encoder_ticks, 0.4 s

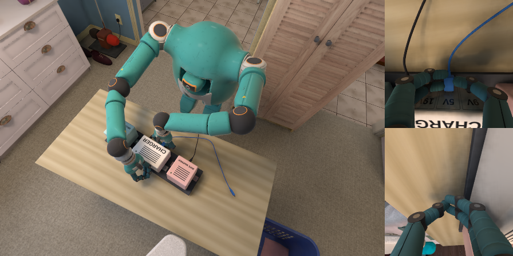R joints 90 28 -50 57 -99 81 46, 625 3 865, 3 38 -93, -100 8 0, 0, tips 0 -7 145, 12 0 145, -12 1 146. L joints 121 38 -101 98 -76 64 162, 452 -2 871, -1 -3 -100, 14 99 -4, 9, tips 0 15 129, 12 -9 131, -12 -14 130. Torso joints 433. Base. Camera 751 238 1752, -45 -16 -88, -45 89 7
3076,2361,1480,2691,921,2966,2573,0,0,-7,145,12,0,145,-12,1,146,3426,2481,895,3167,1184,2773,3892,9,0,15,129,12,-9,131,-12,-14,130,433,0,0,2048

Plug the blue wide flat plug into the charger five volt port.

3063,2373,1479,2734,919,2967,2597,0,0,-4,144,12,2,145,-12,2,146,3422,2477,899,3136,1187,2780,3869,0,0,6,124,12,0,126,-12,-7,127,433,0,0,2048
